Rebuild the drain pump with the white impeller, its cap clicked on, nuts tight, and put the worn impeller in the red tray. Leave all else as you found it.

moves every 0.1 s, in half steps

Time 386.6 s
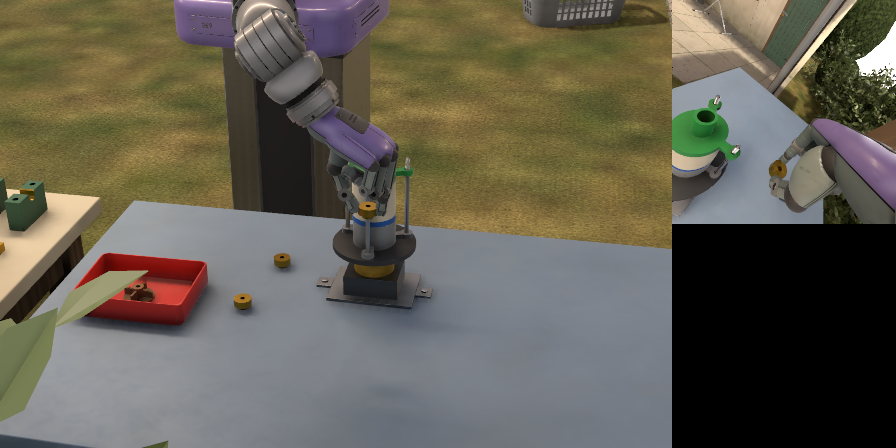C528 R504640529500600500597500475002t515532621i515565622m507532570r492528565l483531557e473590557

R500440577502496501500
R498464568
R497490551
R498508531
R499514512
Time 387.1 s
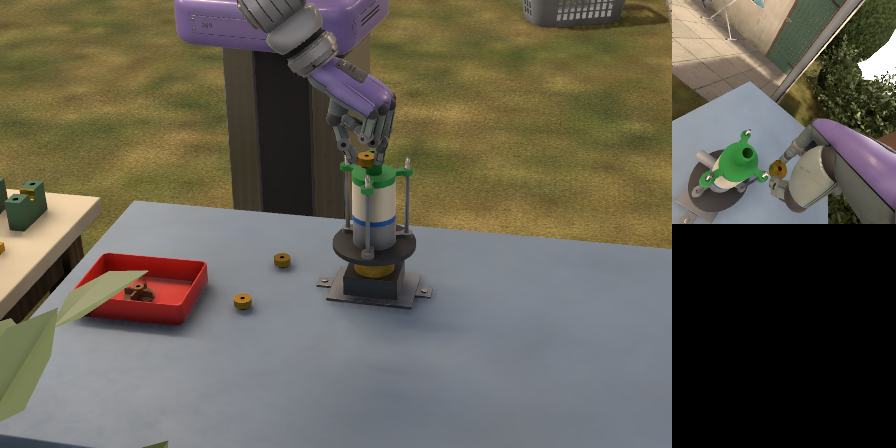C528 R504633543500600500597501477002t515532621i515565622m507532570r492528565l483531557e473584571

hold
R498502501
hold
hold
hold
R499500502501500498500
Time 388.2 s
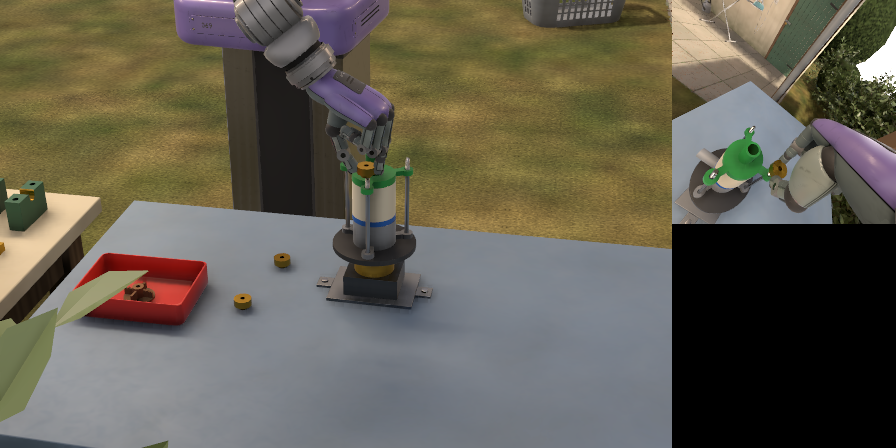C528 R504636543501600500597499477002t515532621i515565622m507532570r492528565l483531557e472587571

R499506502
R498510501
R499496502
R499494502
hold
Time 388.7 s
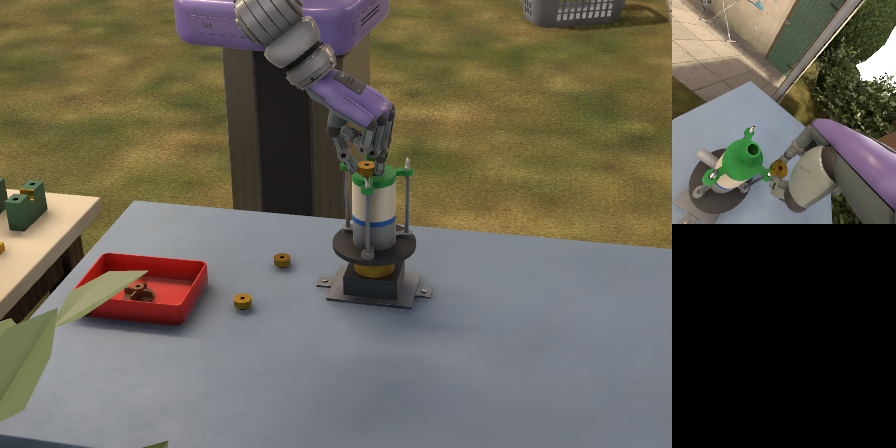C528 R504636543501600500597499477002t515532621i515565623m507532570r492529565l483531557e472587571

hold
hold
hold
R499490502
R499486502t502515495i503483496r500500498
R498488501
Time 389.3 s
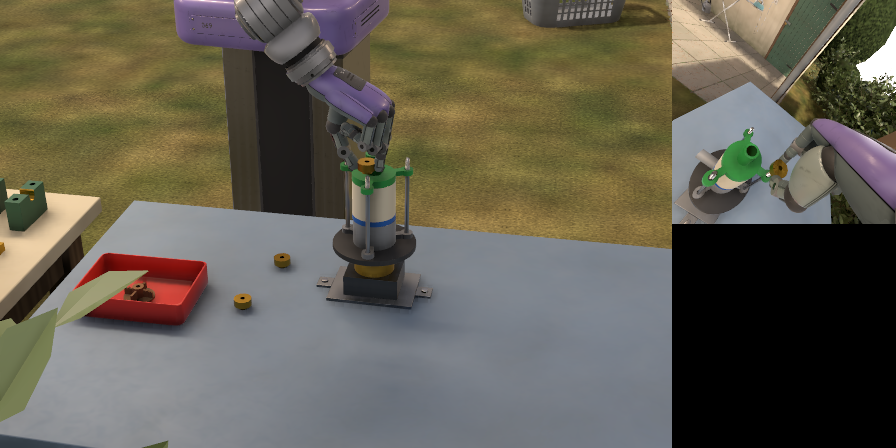C528 R504635543501600500597499477002t515532621i516565623m507532570r492528565l483531557e472586571

hold
hold
hold
R499500504
R497504503
R497506503
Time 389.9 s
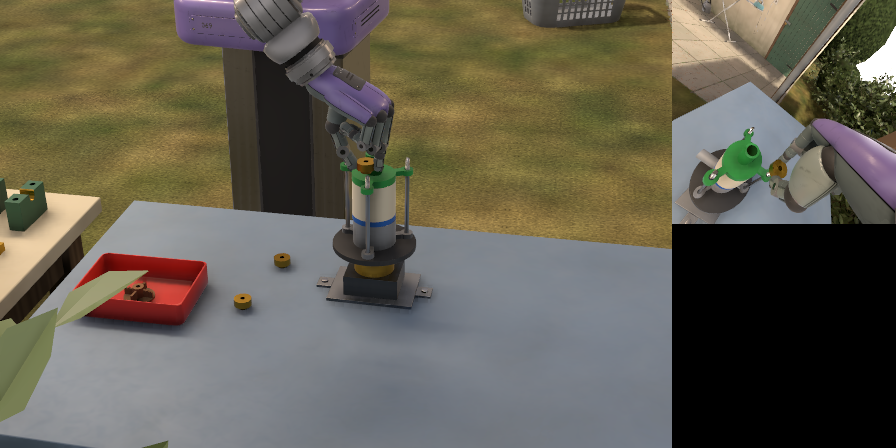C528 R504635543501600500597499477002t515532621i516564623m507532570r492528564l483531556e472586571

R498506501
R499506502
R499506502
R499510502
R499498502
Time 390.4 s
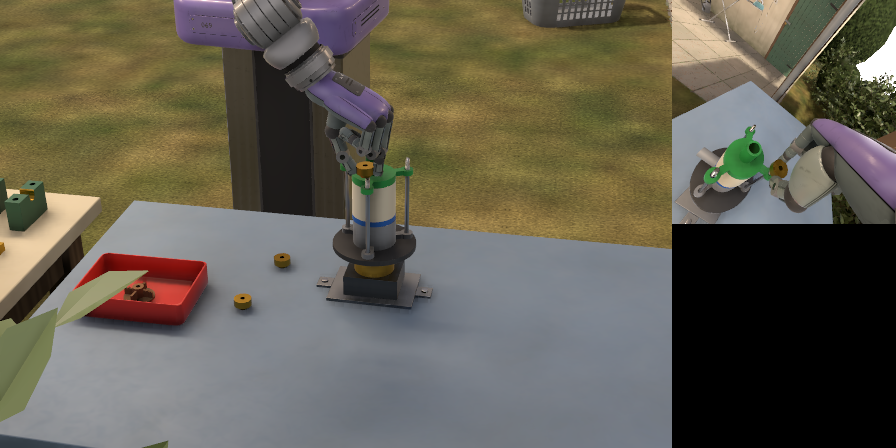C528 R504637543502600500597498477002t515532621i516564623m507532570r492528564l483531556e472588571

hold
hold
hold
hold
hold
R498490501
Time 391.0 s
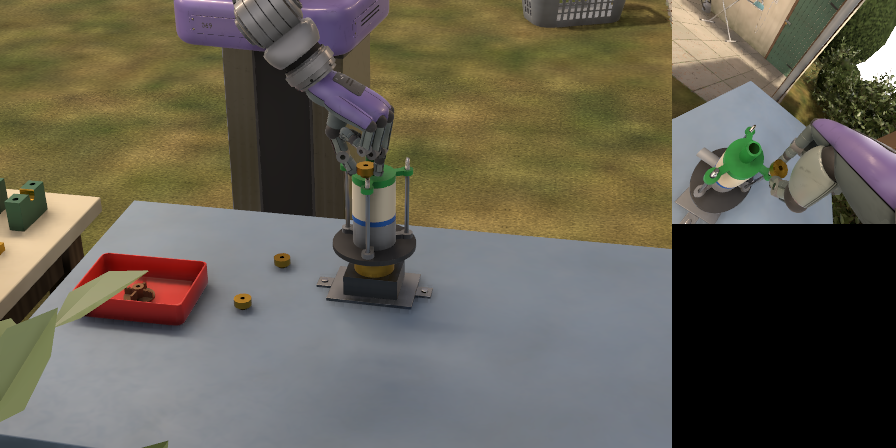C528 R504637543501600500597499477002t515532621i516564623m507532570r492528564l483531556e472587571

R498482501
hold
hold
hold
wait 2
R499500504501500502500
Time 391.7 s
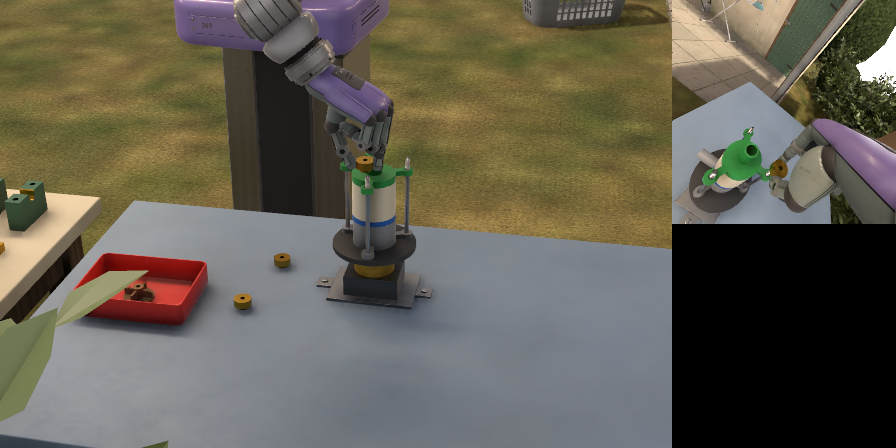C528 R504635543501600500597499477002t515532621i516564623m507532570r492528564l483531556e472586571

R499504504
R499506502501500502500
R499506502t503515495
R499506502
R499506502
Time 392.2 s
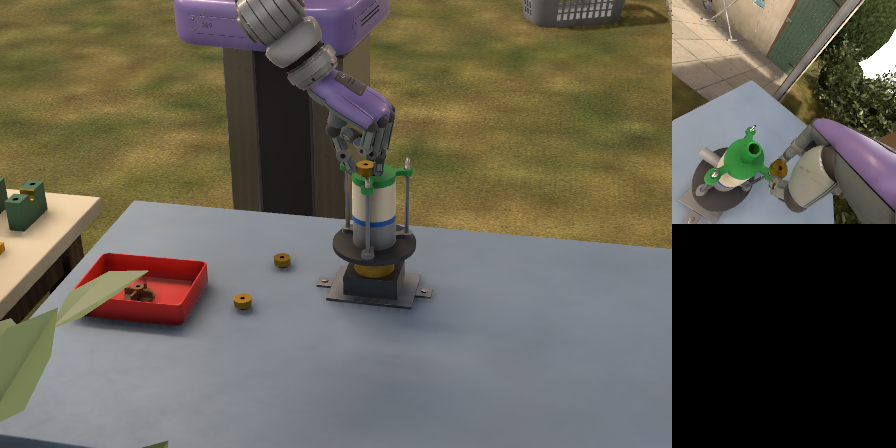C528 R504637543500600502597501477002t516531621i516564623m507532570r492528564l483531556e472587571

R498508501
R498512501
R499496502
hold
hold
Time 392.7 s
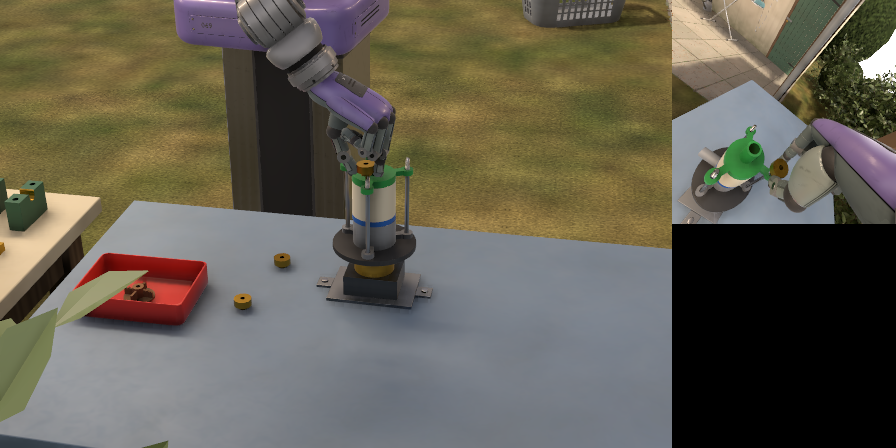C528 R504637543500600502597501477002t517531621i516564623m507532570r492528564l483531556e473587571

hold
hold
hold
R498494501
R498490501
R497486503
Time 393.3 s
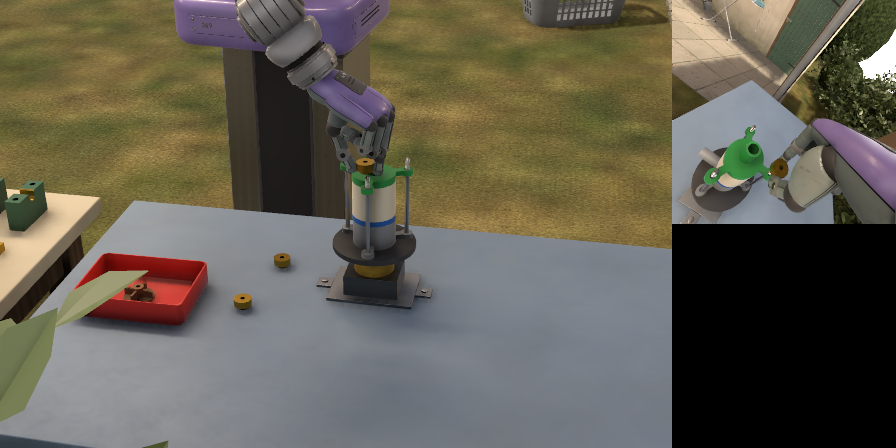C528 R504636543500600501597501477002t517531621i516564623m507532570r492528564l483531556e472587571

R499488504
R499492502
hold
hold
hold
R498500501502500501500
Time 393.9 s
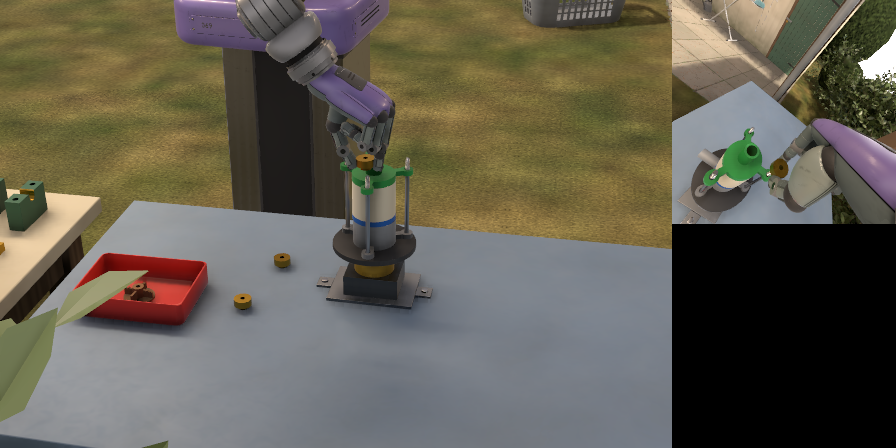C528 R504635543500600502597501477002t517531621i516564623m507532570r492528564l483531556e472585571

R498504501503500503500
R498506501
R499506502501500502500
R499506502
R499508502
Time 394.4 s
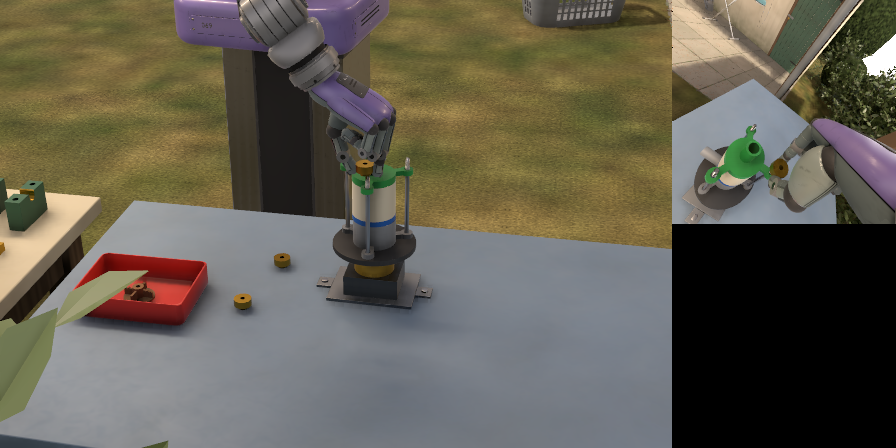C528 R504637543498600503597503477002t517531621i516564623m507532570r492528564l483531556e473587569

R499508504
R499508504
R499498502
hold
hold
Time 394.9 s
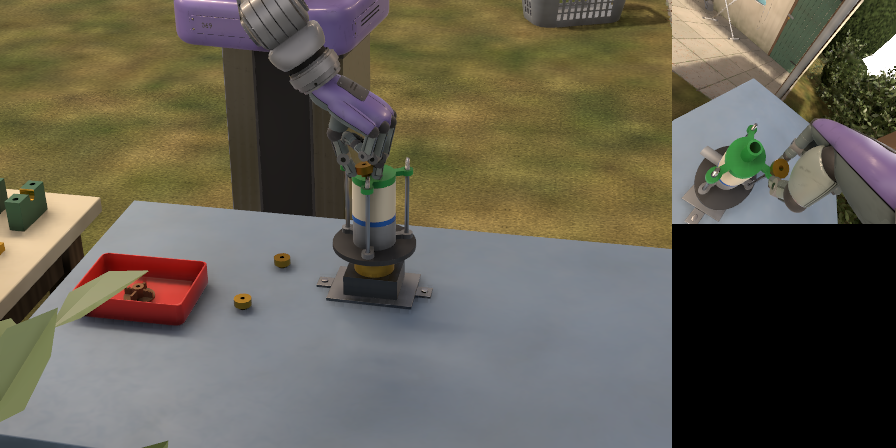C528 R504638543498600503597503477002t517531622i516563622m507532570r492528564l483531556e473587570

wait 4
R498500501
R498504501
R498506501
hold
R499502502
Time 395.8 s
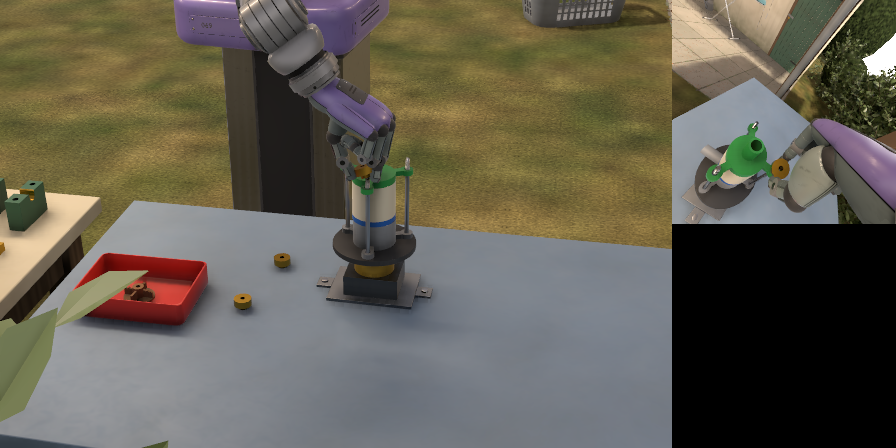C528 R504639543498600503597503477001t517531622i517562622m507532570r492528564l483531556e473588569

Rt501517494i501487496
hold
hold
hold
R497498503500508500500t502518493i502487496
